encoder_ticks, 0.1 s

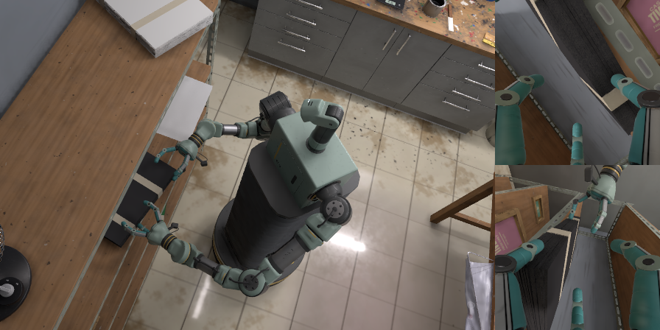R joints -16 12 22 123 -119 55 131, 443 -263 853, 89 45 -12, 24 -23 94, 112, tips 0 -65 146, 55 32 147, -55 32 146. L joints 62 16 -89 70 -2 8 58, 630 -126 853, 43 -88 -21, -2 23 -97, 112, tips 0 65 147, 55 -32 147, -55 -32 146. Torso joints 482. Camera 685 404 2428, -31 -32 -89, -88 45 15
1866,2185,2297,3448,699,2671,3539,112,0,-65,146,55,32,147,-55,32,146,2756,2231,1033,2846,2026,2143,2708,112,0,65,147,55,-32,147,-55,-32,146,482

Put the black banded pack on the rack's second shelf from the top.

1903,2191,2316,3419,655,2663,3573,110,0,-62,147,55,31,147,-55,32,147,2757,2168,1045,2769,2012,2141,2686,110,0,62,147,55,-32,147,-55,-31,146,482
